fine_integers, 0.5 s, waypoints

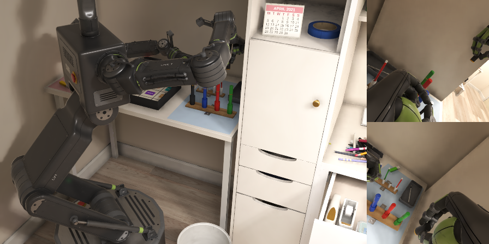R 499 -184 295, -1 0 -100, 84 53 -1, 7, tips 15 35 124, 24 56 125, 6 57 125, -10 41 59, -22 40 54. L 456 11 165, -36 -88 -31, -93 38 2, 0, tips 18 -37 106, 19 -53 107, 6 -43 70, -10 -41 62, -22 -40 56. Base. Camera -402 -1419 1006, 41 73 -55, 87 -49 0
49876,-18415,29490,-15115,-27455,42,720,1524,3452,12432,2426,5616,12538,649,5728,12515,-966,4097,5891,-2157,4041,5368,45622,1074,16466,11056,-16193,7809,0,1767,-3656,10611,1905,-5313,10693,620,-4308,6955,-986,-4086,6172,-2154,-3967,5594,0,0,0

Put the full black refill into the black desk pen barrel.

49867,-18410,29495,-15111,-27449,29,0,1626,4142,12219,2312,5166,12375,644,5487,12406,-1065,4312,5688,-2154,4143,5236,45757,1140,12240,11063,-16188,7821,0,1769,-3697,10523,1904,-5151,10608,611,-4315,6954,-994,-4110,6201,-2147,-3931,5620,9,6,3
